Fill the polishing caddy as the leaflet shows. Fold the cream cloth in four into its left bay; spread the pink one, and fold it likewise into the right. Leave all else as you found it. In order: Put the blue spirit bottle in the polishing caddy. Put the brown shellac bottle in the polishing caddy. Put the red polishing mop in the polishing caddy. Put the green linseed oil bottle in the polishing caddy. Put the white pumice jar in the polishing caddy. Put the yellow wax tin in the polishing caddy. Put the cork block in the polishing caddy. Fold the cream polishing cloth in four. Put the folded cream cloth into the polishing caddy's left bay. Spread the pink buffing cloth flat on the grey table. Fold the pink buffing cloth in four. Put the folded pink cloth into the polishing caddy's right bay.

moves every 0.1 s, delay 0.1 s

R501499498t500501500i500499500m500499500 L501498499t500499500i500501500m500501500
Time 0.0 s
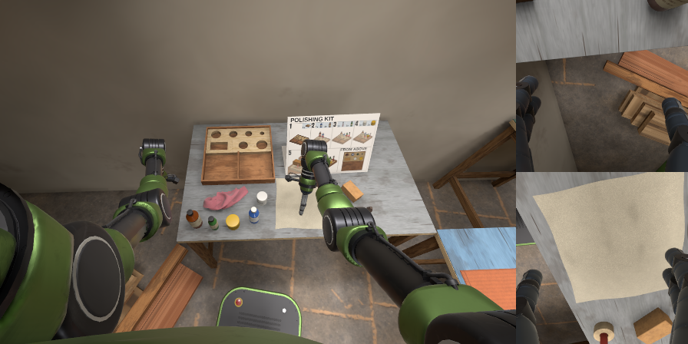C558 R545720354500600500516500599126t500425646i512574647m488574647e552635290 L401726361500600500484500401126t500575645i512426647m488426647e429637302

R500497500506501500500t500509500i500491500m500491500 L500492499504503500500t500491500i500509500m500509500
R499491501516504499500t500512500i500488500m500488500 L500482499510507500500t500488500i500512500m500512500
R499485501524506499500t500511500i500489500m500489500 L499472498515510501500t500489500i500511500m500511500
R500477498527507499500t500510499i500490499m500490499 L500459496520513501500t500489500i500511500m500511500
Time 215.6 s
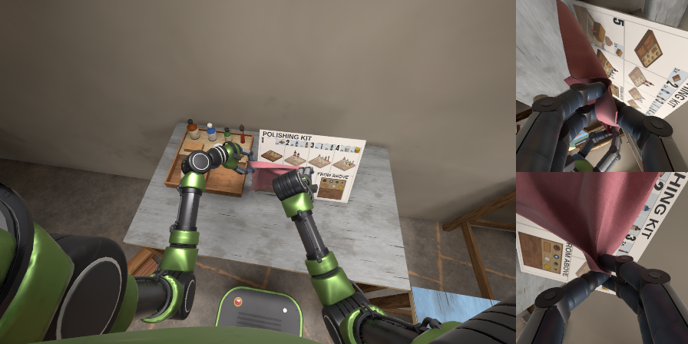C558 R545680357535550579472425560000t500500644i512505647m488504647e551654243 L494680365563577512534459584000t500503644i512495646m488499647e447654258

hold
hold
hold
hold
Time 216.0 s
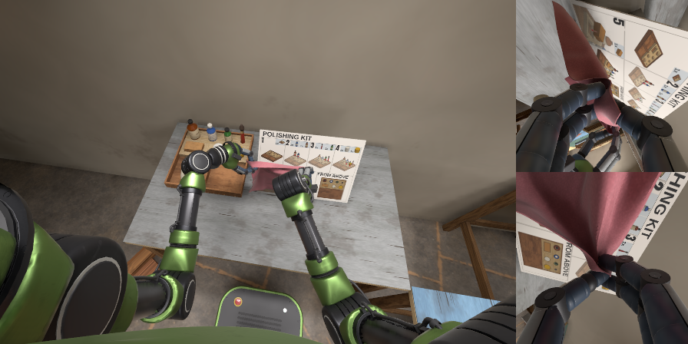C558 R545680357535550579472425560000t500500644i512505647m488504647e551654244 L494680365563577512534459584000t500502644i512495646m488499647e447654258

hold
hold
hold
hold
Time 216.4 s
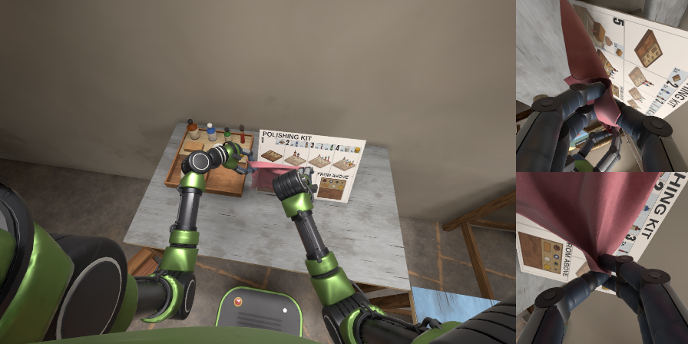C558 R545680357535550579472425560000t500500644i512505647m488504647e551654244 L494680365563577512534459584000t500502644i512495646m488499647e447654258

hold
hold
hold
hold
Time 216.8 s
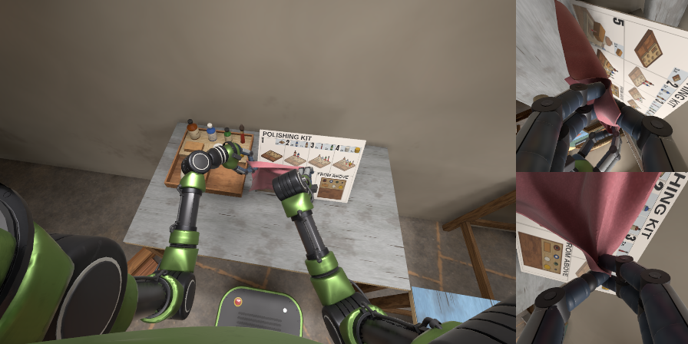C558 R545680357535550579472425560000t500500644i512505647m488504647e551654244 L494680365563577512534459584000t500502644i512495646m488499647e447654258

hold
hold
R501501499 L499501498
R500509496500500500500 L499509495
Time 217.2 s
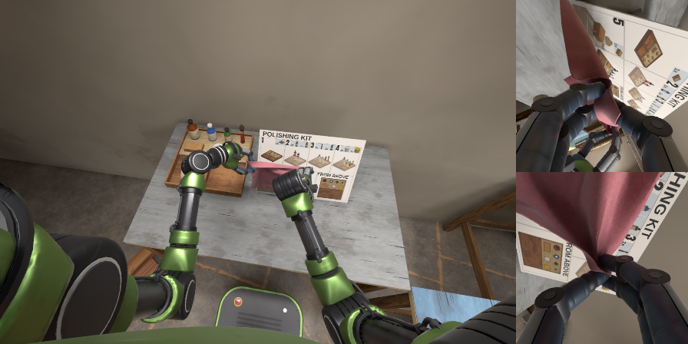C558 R545680357535550579472425560000t500500644i512505647m488504647e551654244 L494680365563577512534459584000t500502644i512495646m488499647e447654258

R499519492500502501500 L498518491500499501500
R498528483499505505500 L497527483500499503500
R497531476499509508500 L496531475501500506500
R496533469498513511500 L495533468502500509500
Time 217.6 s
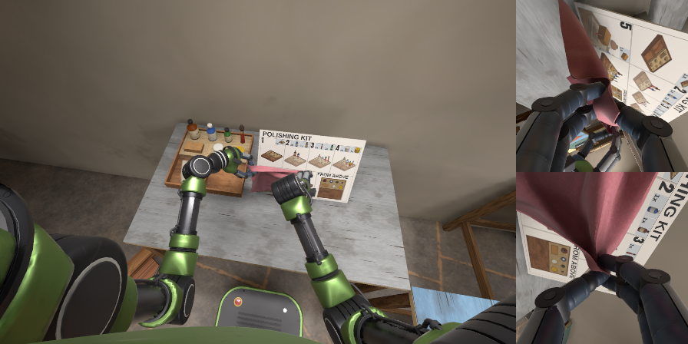C558 R544685354536551578475425561000t500500644i512505647m488504647e551654242 L493685363562578512534459585000t500502644i512495646m488499647e446655255

R495534466498515513500 L495534465503500511500
R494535465497516514500m500477486 L495534463502500512500
R494535464497516514500m500481488 L495534464502500511500
R495535465497516514500 L495533464502500510500
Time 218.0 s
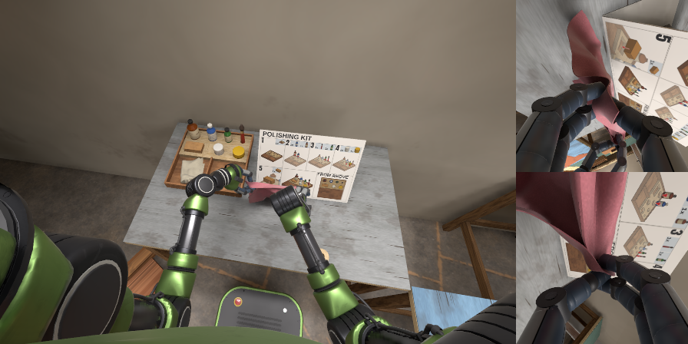C558 R542697343541558570497424565000t500501643i512505647m488497644e553655237 L492697352552584515539461584000t500502644i512495646m488499647e445655243

R495534464498515513500 L495533464502500509500
R495532465498515513500 L495532464502500508500
R494531465498514512500 L495531465501500507500
R495530467498513511500 L495529466500500505500
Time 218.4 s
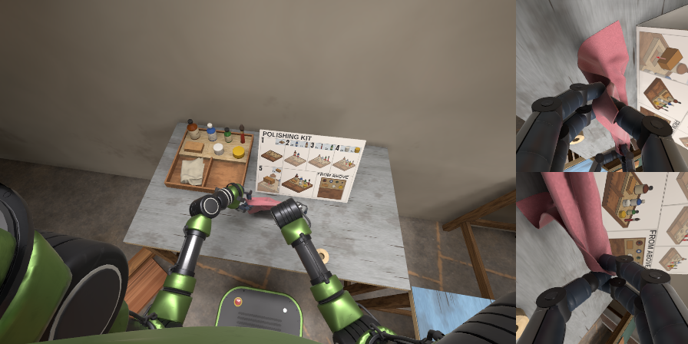C558 R540709331544567560521427566000t500502643i512505647m488497644e556655231 L490709340542589517543464583000t500502644i512495646m488499647e442653232

R495529468499513510500 L495528468
R496528468499513510500 L495527468499500501500
R495527468499513509500 L494527468
R495527468499512509500 L494526468499500500500
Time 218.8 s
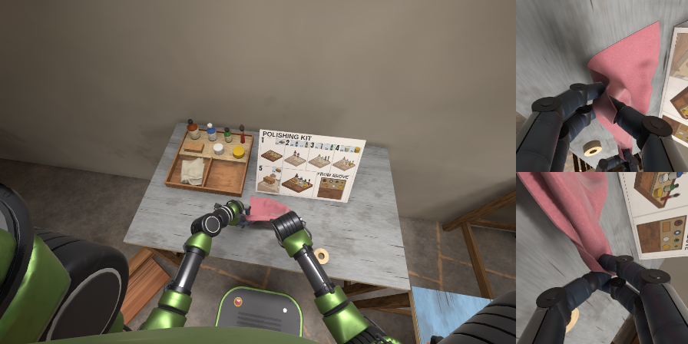C558 R539719320545573551540432562000t500502643i512505647m488497644e559654226 L488720328538591516545466583000t500502644i512495646m488499647e440651224

R495527468499512509500 L494527467498501500500
R496527468499512509500 L495526468
R496527468499512509500 L495526469
R497524472499511508500 L495523472499500500500
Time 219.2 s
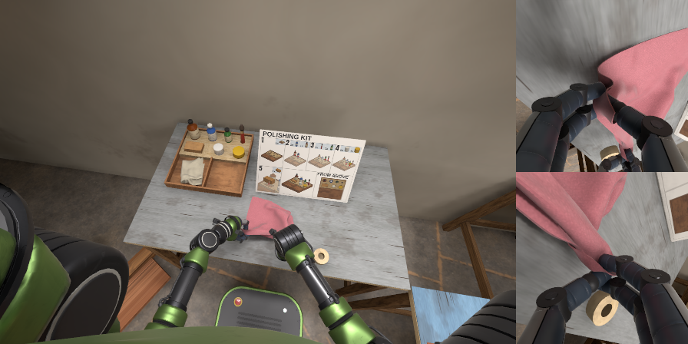C558 R537729309544579543555438556000t500502643i512505647m488497644e562654221 L486729317538591515545468583000t500502644i512495646m488499647e438649218

R498520476499509507500 L496519477
R499513485499506505500 L497512485499500500500
hold
Rt500527480
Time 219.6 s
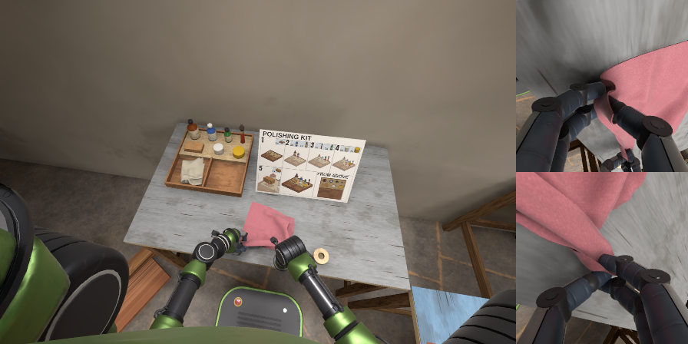C558 R535736301542583537566444550000t500502643i512505647m488497644e564653218 L485736309538591514545469584000t500502644i512495646m488499647e436647215

hold
hold
hold
R501499499t500523483i500477486m500485490 L500498500t500474483i500522488m500523485
R501498499t500505494i500493494m500501497 L500497500t500492494i500507495m500506494
